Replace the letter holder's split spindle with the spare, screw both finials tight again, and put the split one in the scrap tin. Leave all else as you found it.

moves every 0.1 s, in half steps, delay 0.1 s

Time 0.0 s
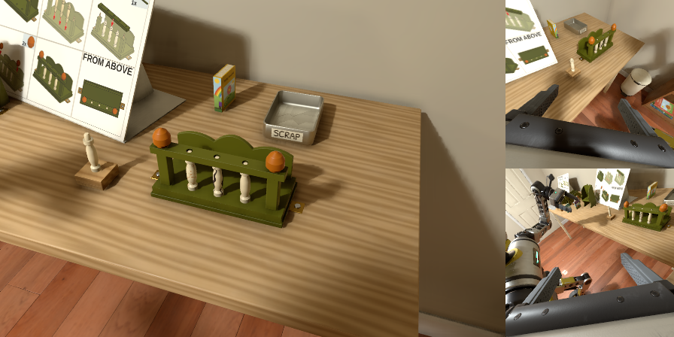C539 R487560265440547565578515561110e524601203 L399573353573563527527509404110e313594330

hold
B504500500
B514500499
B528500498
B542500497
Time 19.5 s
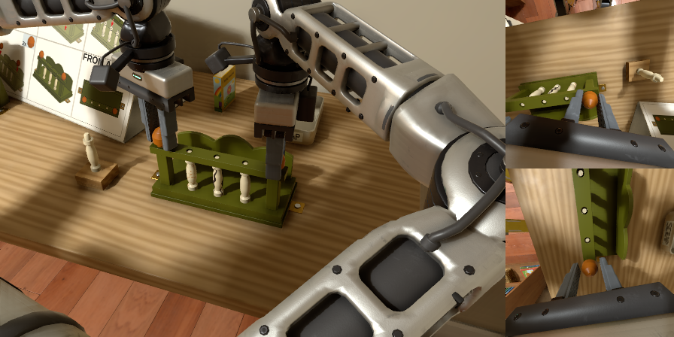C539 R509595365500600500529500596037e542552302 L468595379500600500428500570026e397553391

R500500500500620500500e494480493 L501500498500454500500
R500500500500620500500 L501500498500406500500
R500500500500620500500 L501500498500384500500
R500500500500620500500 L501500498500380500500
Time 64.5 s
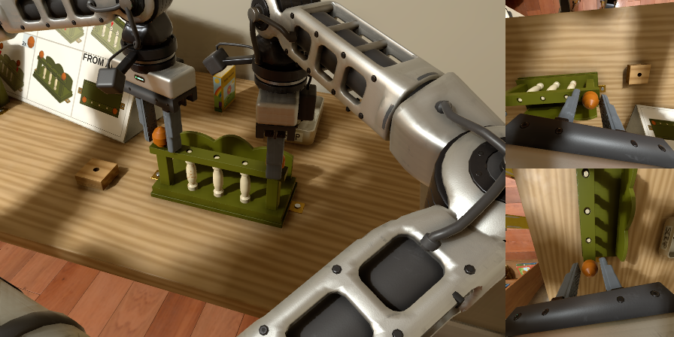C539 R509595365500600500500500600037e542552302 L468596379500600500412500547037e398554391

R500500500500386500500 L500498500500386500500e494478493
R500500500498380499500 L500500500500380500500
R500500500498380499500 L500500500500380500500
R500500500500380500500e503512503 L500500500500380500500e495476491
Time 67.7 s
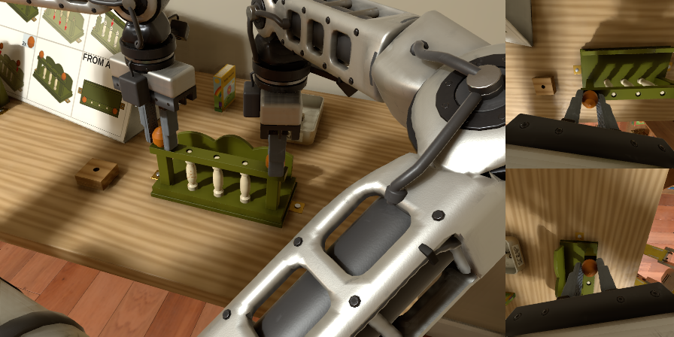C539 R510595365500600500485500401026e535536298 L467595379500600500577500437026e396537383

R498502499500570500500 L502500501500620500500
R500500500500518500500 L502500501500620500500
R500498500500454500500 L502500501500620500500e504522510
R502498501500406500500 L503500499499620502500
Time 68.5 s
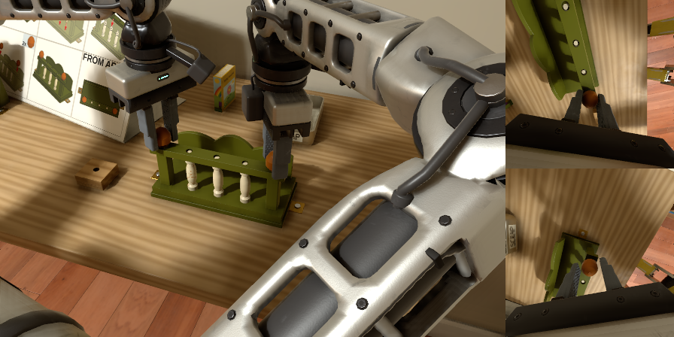C539 R509595365500600500543500410037e537539298 L467595379500600501416500446026e397549389

R500500500500380500500 L503500499498620499500e502516505
R500500500500378500500 L503500499500622500500
R500500500500380500500e507518503 L501500498500622500500
R500500500500380500500 L501500498500620500500
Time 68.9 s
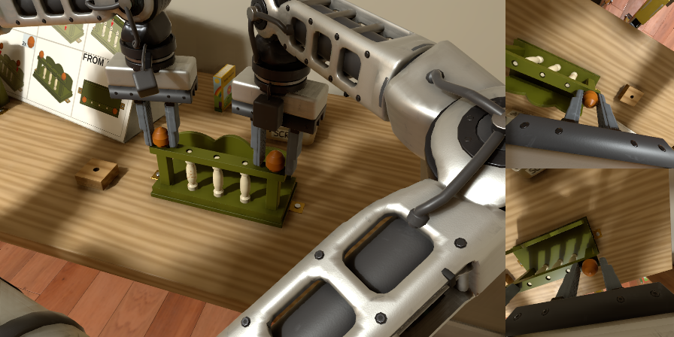C539 R509595365500600500594500466037e539543299 L468595379500600500402500521026e397552390

R500500500500380500500 L501500498499620502500
R500500500500388500500 L501500498499612502500
R500500500500428500500 L501500498500572500500
L501500498500528500500
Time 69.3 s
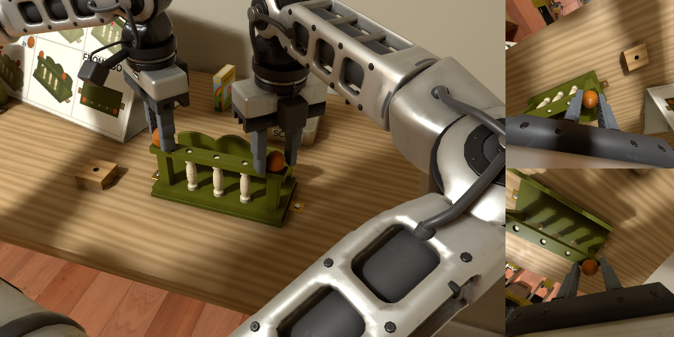C539 R509595365500600500589500546037e540547300 L468595379500600500449500586026e399557392

hold
hold
R500500500500450500500e502502501 L500500500500500500511
R500500500500400500500 L500500500500492500500
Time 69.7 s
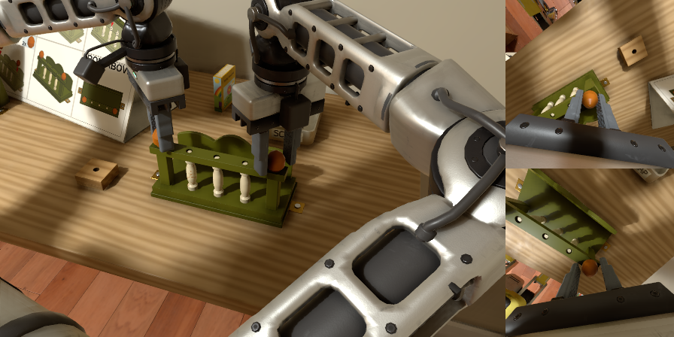C539 R509595365500600500585500553037e541548300 L468595379500600500454500589026e399557392

R500500500500382500500 L500500500500450500500e497486497
R500502500500380500500 L500500500500406500500
R500500500500380500500 L500500500500384500500
R500500500500380500500e503512503 L500500500500380500500
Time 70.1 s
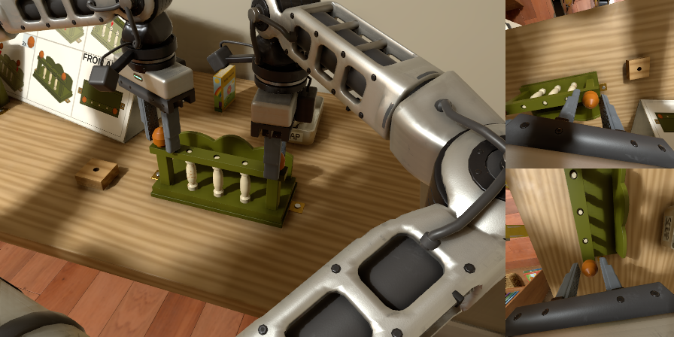C539 R509595365500600500513500599037e542551301 L468595379500600500419500559037e398555391

R500500500500380500500 L500500500500378500500
R500500500500380500500 L500500500500378500500e492476492
R500500500498380499500 L500500500500380500500
R500500500500388500463 L500498500500380500500
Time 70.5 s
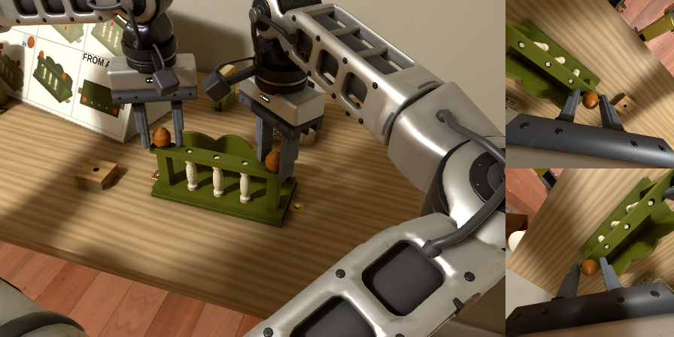C539 R509595365500600500432500573037e542554302 L468595379500600500404500473037e398551390

R500500500500428500500 L500500500500380500500
R500500500500480500500 L500500500500380500500e493476491
R500500500500544500500 L500500500501380498500
R500500500500596500500e496480494 L500500500500380500500
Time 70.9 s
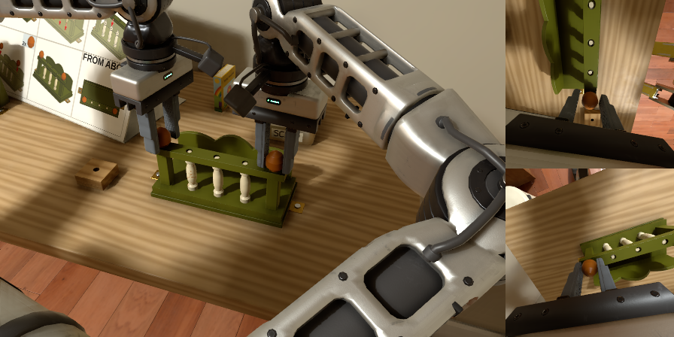C539 R509595365500600500410500543026e543556303 L468595379500600500460500408037e397547388

R500500500500618500500 L500500500500380500500
R500500500500620500500 L500500500500380500500
R500500500500620500500 L500500500500380500500e498470484
R500500500500620500500 L500500500500378500500
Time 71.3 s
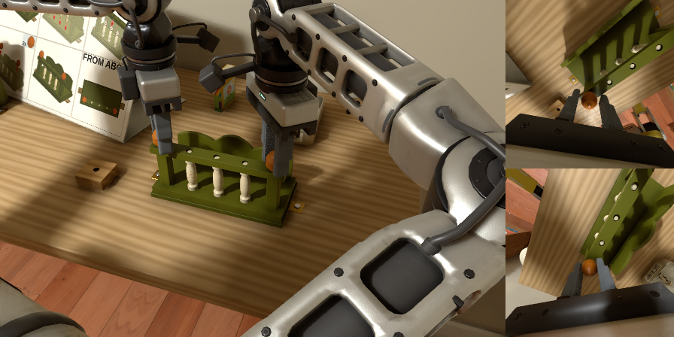C539 R509595365500600500473500596026e542553302 L468595379500600500546500411037e396542386

R500500500500620500500 L500498500502378501500
R500500500500622500500e493480495 L500500500500380500500
R500500500500622500500 L500500500500380500500
R500500500500620500500 L498500499500380500500e501468477
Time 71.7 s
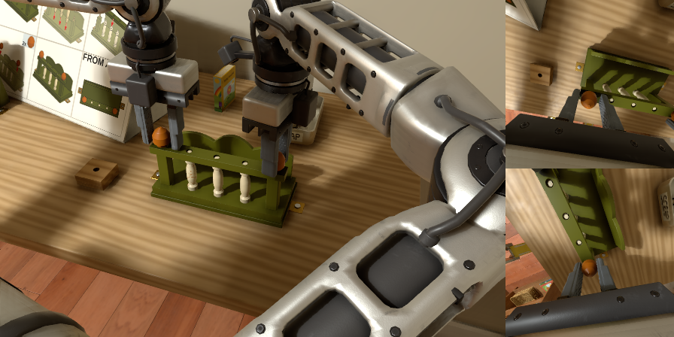C539 R509595365500600500558500582026e541550301 L468595379500600500598500480037e396536382

R500500500500620500500 L500500500500380500500
R500500500500620500500 L500500500500388500464
R500500500500620500500e492478494 L500500500500430500500
R498500499500620500500 L500498500500482500500
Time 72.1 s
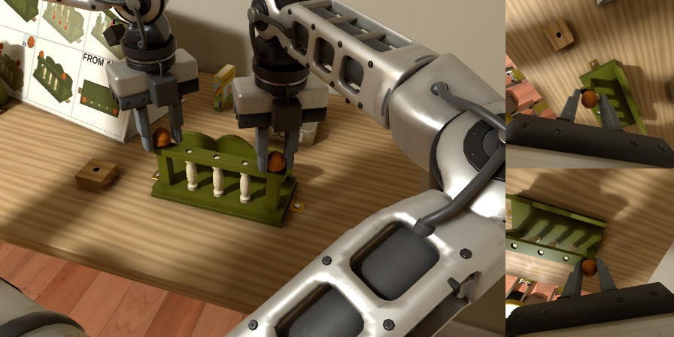C539 R509595365500600500600500507026e540546300 L468595379500600500581500558026e397530377

R498500499500620500500 L500498500500544500500
R498500499500620500500e487476495 L500498500500594500500
R498500499500622500500 L502498501500618500500
R498500499500622500500 L502498501500620500500e499526519
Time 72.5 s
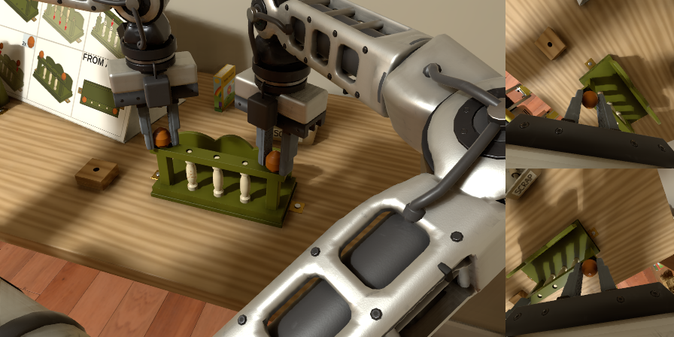C539 R510595365501600500568500427026e538541299 L468596379500600500598500521026e396531379

R498500499500620500500 L502498501500620500500
R498500499502620501500 L502498501500620500500
R498500499502620501500e483472495 L502498501500620500500
R498500499500612500511 L502498501498620499500
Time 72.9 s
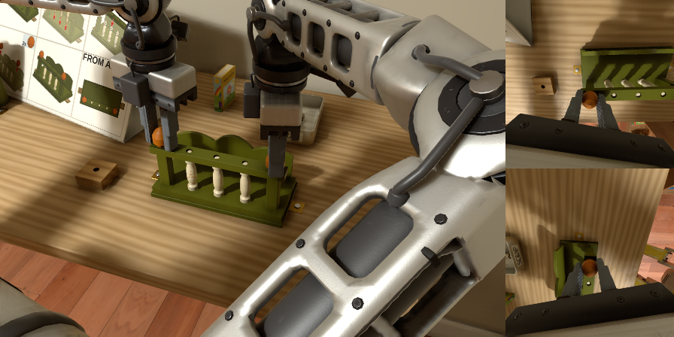C539 R510595365500600500486500401026e535536298 L467596379499600500578501437026e396538383

R498500499500570500500 L502498501498622499500
R500500500500518500500 L502498501499622497500e500520511
R502500501500456500500 L502500501499620497500
R502500501500406500500 L502498501500620500500
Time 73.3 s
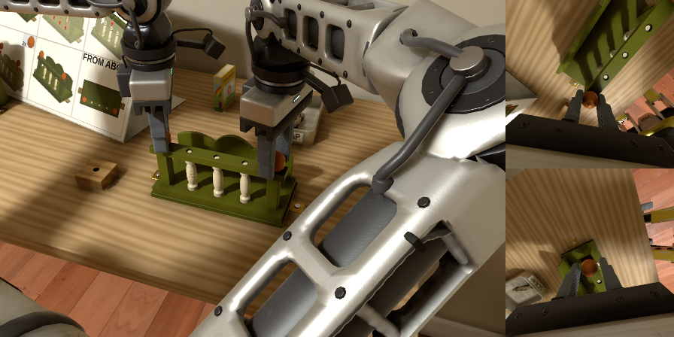C539 R509595365500600500451500413037e533533297 L468596379500600500500500400026e396543386

R500500500500384500500 L502500501500620500500
R500500500500380500500e516522504 L502498501500620500500
R500500500500378500500 L502500501498620499500
R500500500499380502500 L502500501498620499500
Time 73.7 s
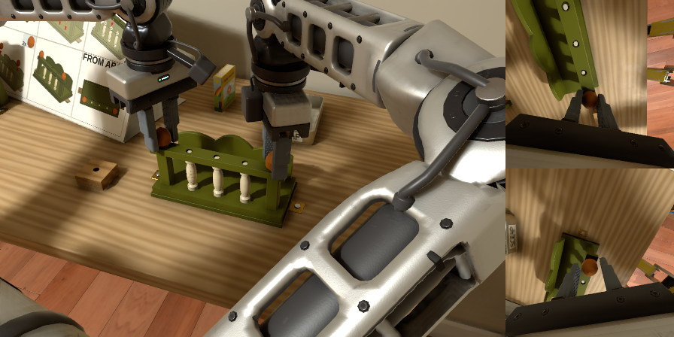C539 R509595365500600500533500406037e536538298 L468596379500600500422500437026e397548389

R500500500500380500500 L502500501500622500500e504518506
R502502501500380500500 L502500501500622500500
R500502500500380500500e507518503 L502500501500620500500
R500500500500380500500 L502498501500620500500
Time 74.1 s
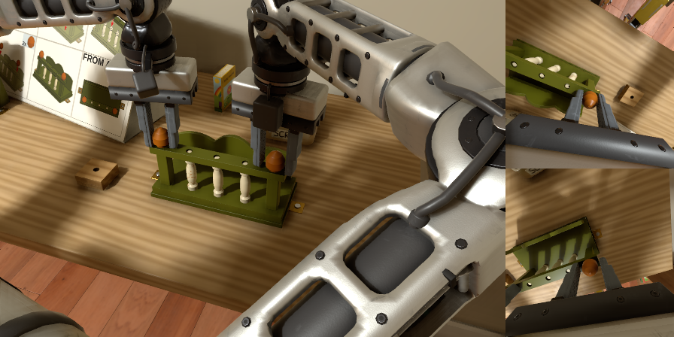C539 R509596365500600500597500476037e539544300 L468596379500600500405500532026e398554391

R500498500500378500500 L502498501500620500500
R502502501500388500500 L502498501500612500500e503512503
R500502500500430500500 L502498501500572500500
R500500500500474500500
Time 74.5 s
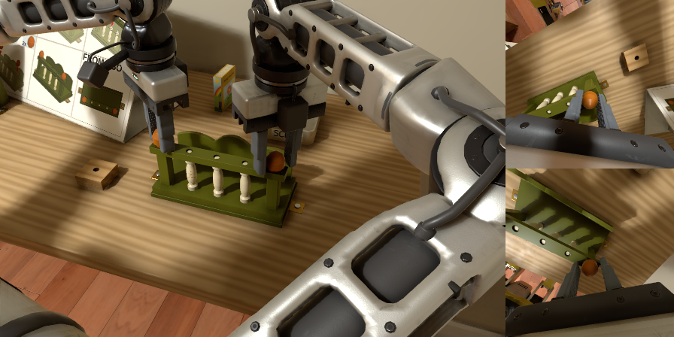C539 R509595365500600500589500546037e540547300 L468596379500600500449500586026e399557392

L502498501500504500500
R500500500500500500500
R500500500500492500500 L502498501500500500511
R500500500500450500500
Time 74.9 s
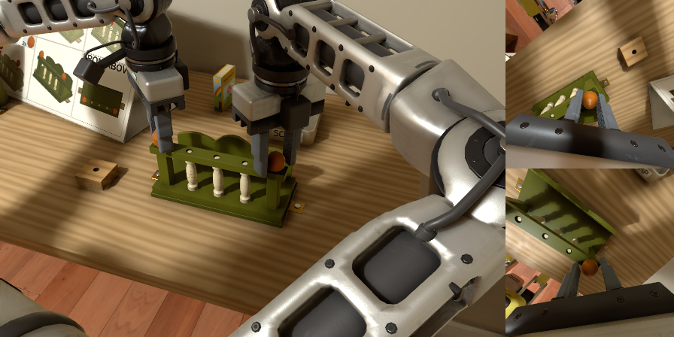C539 R509595365500600500586500551037e541548300 L468596379500600500454500589026e399557392

R500502500500406500500 L501500498500490500500
R500500500500386500500e503510503 L499502497500450500500
R500500500500380500500 L500500500500406500500
R500500500500380500500 L500500500500384500500
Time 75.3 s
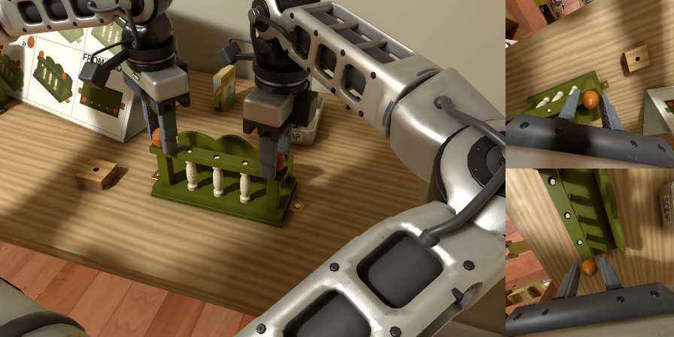C539 R509595365500600500535500594037e541550301 L468596379500600500434500575037e399556392

R500502500500380500500 L500500500500380500500e494478493
R500500500500380500500 L500500500500380500500
R500498500500380500500 L500500500500380500500
R502500501500380500500e502510505 L500500500500378500500
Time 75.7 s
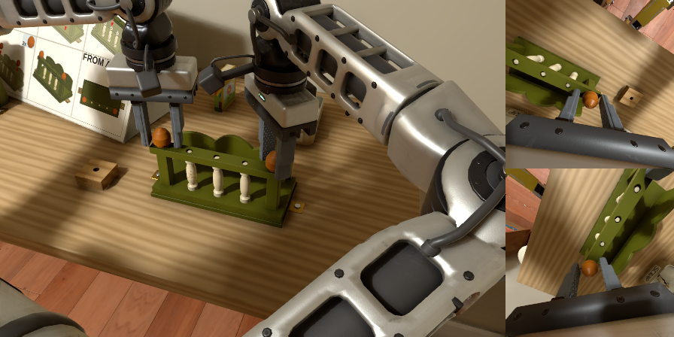C539 R509595365500600500450500586037e542554302 L468595379500600500400500496037e398552390

R500500500500388500463 L500500500500378500500
R501500498500428500500 L500500500500380500500
R500500500500480500500 L500500500500380500500e496476490
R500500500500544500500 L500500500500380500500
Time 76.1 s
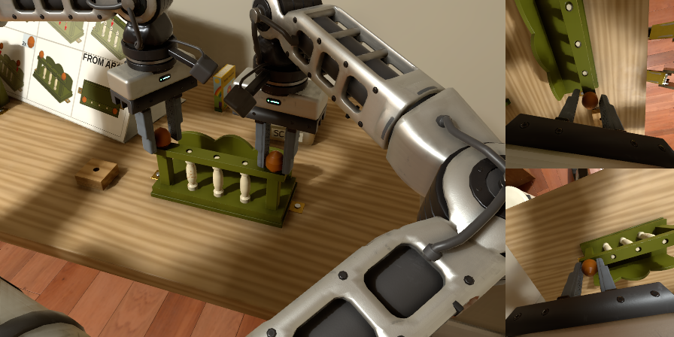C539 R509595365500600500408500539026e543556303 L468596379500600500441500420037e397549389

R500500500500594500500 L500500500500380500500
R500500500500618500500e496482494 L500500500500380500500
R500500500500622500500 L500500500502380501500e495470485
R500500500500620500500 L500498500500380500500
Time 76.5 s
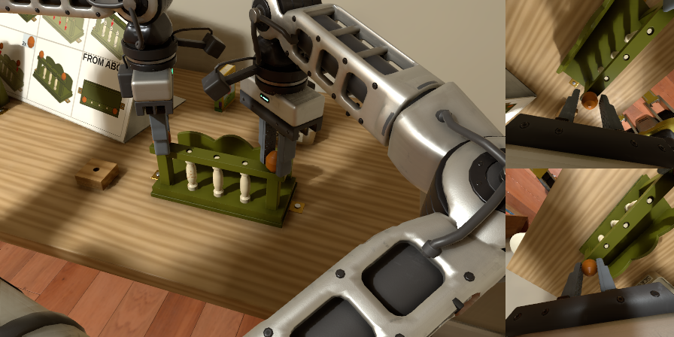C539 R509595365500600500452500588026e542554302 L468596379500600500525500403037e396544387

R500500500500620500500 L500498500500380500500
R500500500500620500500 L500500500500380500500
R500500500500620500500 L500500500502380501500e500470480
R500500500500620500500e493480495 L500500500502380501500
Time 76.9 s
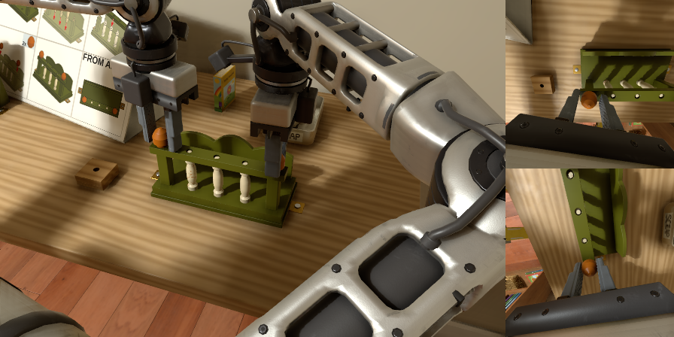C539 R509595365500600500538500593026e542551301 L468596379500600500591500458037e396538384

R500500500500622500500 L500500500500380500500
R500500500500622500500 L500500500500378500500
R500500500500620500500e492478494 L500500500500386500463
R500500500500620500500 L500500500500430500500
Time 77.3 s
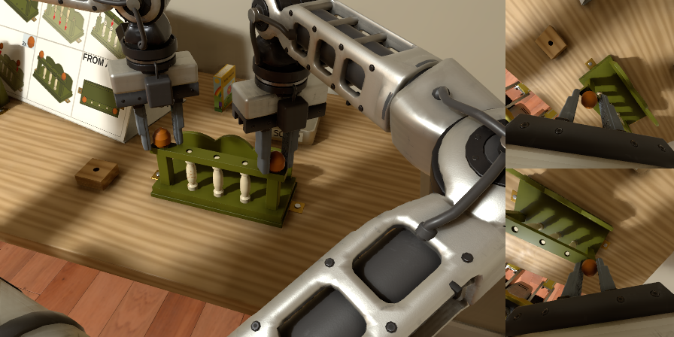C539 R509595365500600500596500528026e541547300 L468596379500600500590500545037e396532379

R500500500500620500500 L500500500500482500500
R500500500500620500500 L500500500500546500500
R500500500500620500500e489476495 L500500500500596500500e497520516
R500500500500620500500 L500500500500616500500
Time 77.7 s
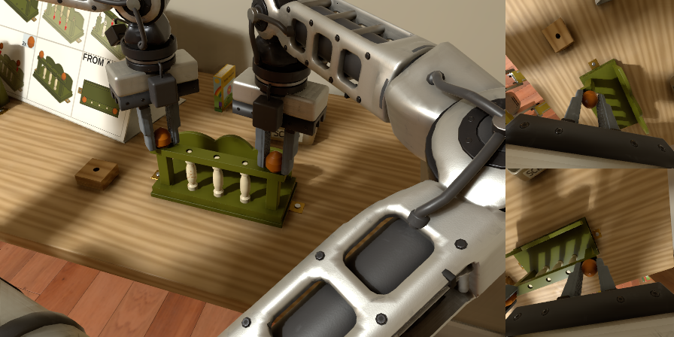C539 R509595365500600500583500444026e539543299 L468596379500600500591500541026e397531378

R500500500500614500500 L502500501500620500500
R500500500500572500500 L502500501500620500500
R500500500500526500500 L502500501500620500500
L502500501498622499500e500524515
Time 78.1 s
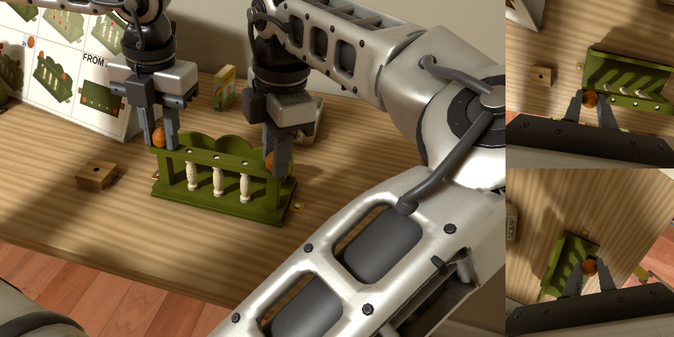C539 R509595365500600500532500405026e537539298 L467596379499600500590501456026e396537383

L502500501498622499500
L502500501499620497500
L502500501501620498500
L502500501500620500500
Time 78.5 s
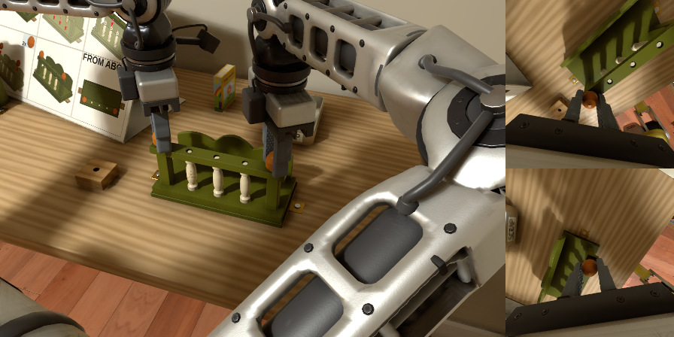C539 R509595365500600500531500405026e537539298 L468596379500600500511500401026e396544387

L502500501500620500500e502520510
L502500501500620500500
L502500501500620500500
L502500501500622500500
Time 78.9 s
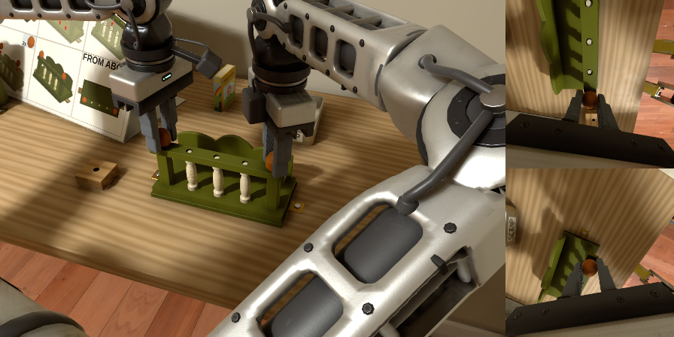C539 R509595365500600500531500405026e537539298 L468596379500600500438500421026e397547388

L502500501498622499500
L502500501498620499500e504516506
R500500500500508500500 L502500501500620500500
R500500500500548500500 L502500501500618500500
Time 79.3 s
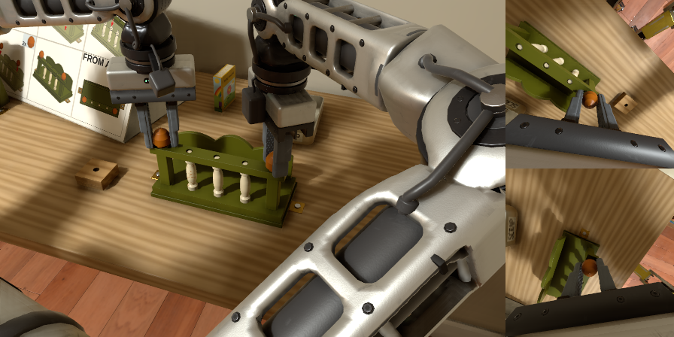C539 R509595365500600500531500405026e537539298 L468596379500600500400500499026e397552390

R500500500500588500500e487480495 L502500501500614500500
R500500500500600500500 L501500498500604500500
R500500500500588500500 L501500498500590500500
R500500500500554500500 L501500498500558500500
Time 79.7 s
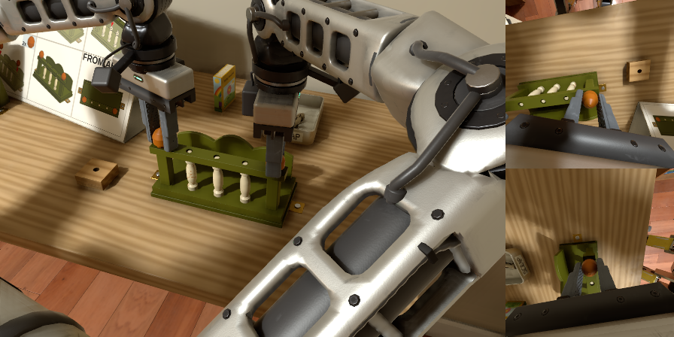C539 R509595365500600500467500406026e534535298 L468596379500600500434500575027e399557392

R500500500500522500500
hold
hold
L500500500500520500500
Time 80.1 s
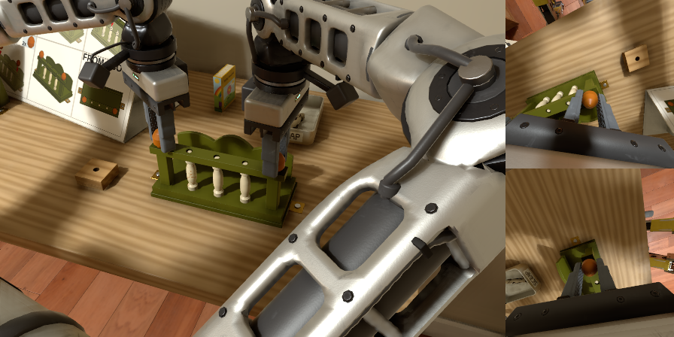C539 R509595365500600500459500409026e534534298 L468596379500600500441500581026e399557392

L500500500500536500500
L500500500500526500500
hold
L500500500500502500500
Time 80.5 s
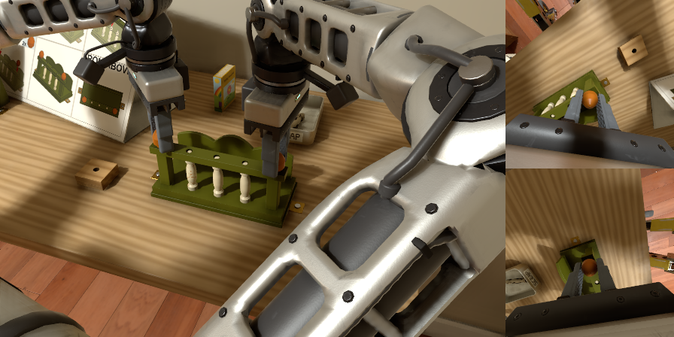C539 R509595365500600500459500409026e534534298 L468596379500600500455500589026e399558392

hold
R500500500500502500525 L500500500500502500525
hold
hold
hold
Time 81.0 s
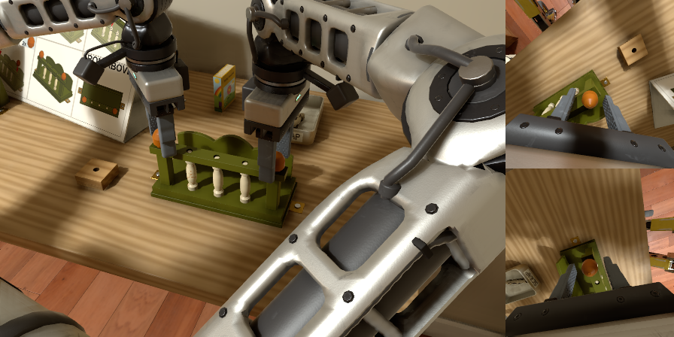C539 R509595365500600500458500409051e534534298 L468596379500600500456500590051e399558392

R500496500 L500496500
R501472498 L498470499e499472491
R503444497504496502529 L496444498501498498529e489448485
R513434495519484501500 L487434499503484482500e458454491
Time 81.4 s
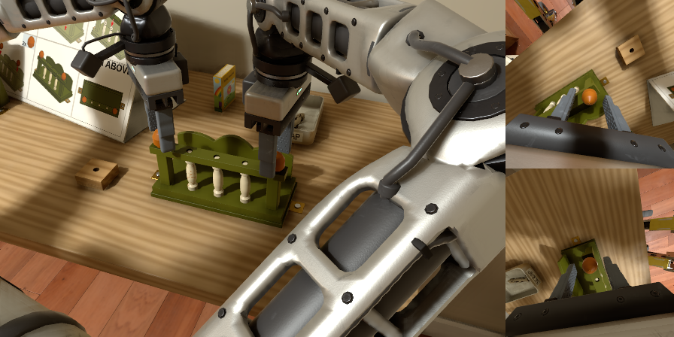C539 R510592365500600500458500409065e533534297 L468592379500600500456500590051e399556391

R525440491535472499500 L477440503506472466500e424476501
R531446487543464496500 L471444503503464456500e403494503
R534446486546462493500 L469446502500462452500e398504500
R536446487550464490500 L468446504497462451500e398512496
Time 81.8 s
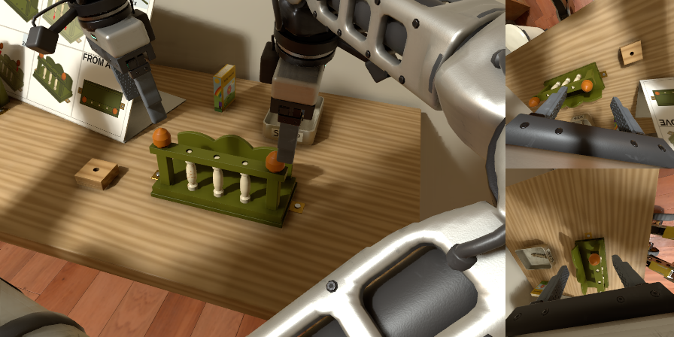C539 R516577363498595530482529406080e541534279 L462577379529595507437514576080e380550390

R533448488548466490500 L468446504494466452500e402516489
R526456489538472488500 L473456502495474461500
R521468491528480490500 L480468500495480472500
R510482496515490495500 L491484501496490483500
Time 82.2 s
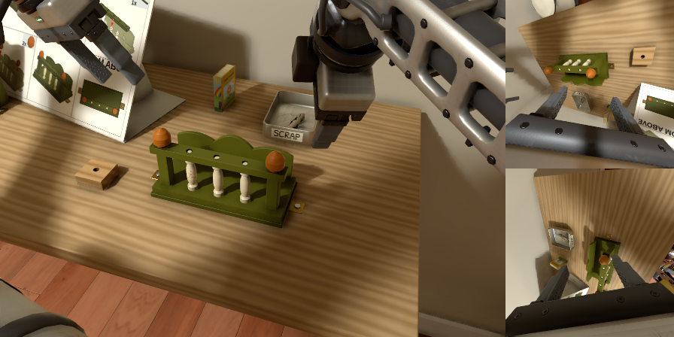C539 R521568360497584554503554416080e546540266 L456569380553584512430535563080e365552388

L497496501
R499500502500500500500 L499500502500500500500
hold
hold
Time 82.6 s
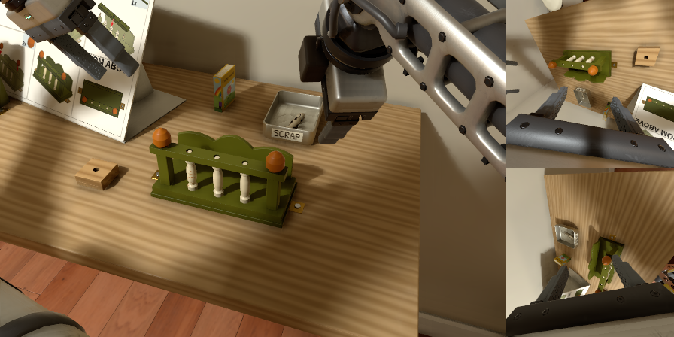C539 R522567360496582557506558418080e547542263 L456567380556582513430539560080e361554388

hold
hold
hold
hold
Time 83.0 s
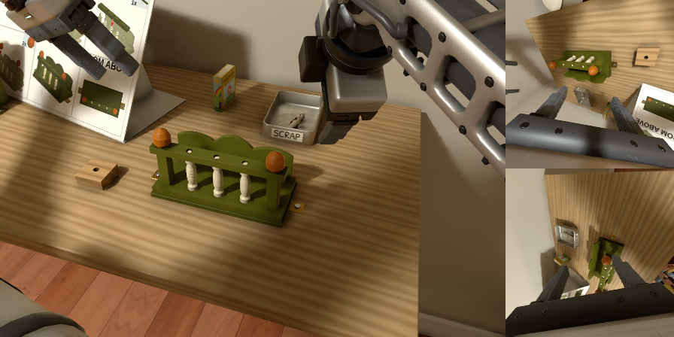C539 R522567360496582557505557418080e547542263 L456567380556582513430539560080e361553388

hold
hold
hold
hold
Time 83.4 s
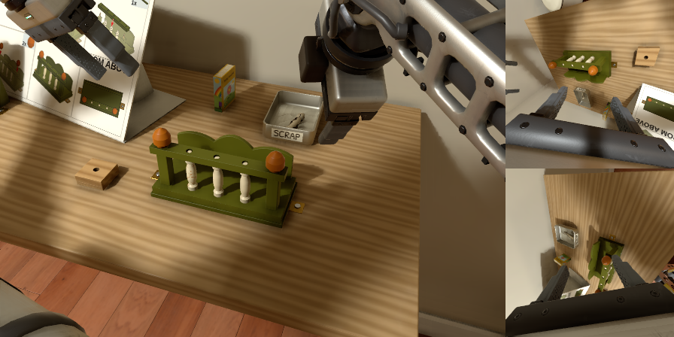C539 R522567360496582557505557418080e547542263 L456567380556582513430539560080e361553388

done
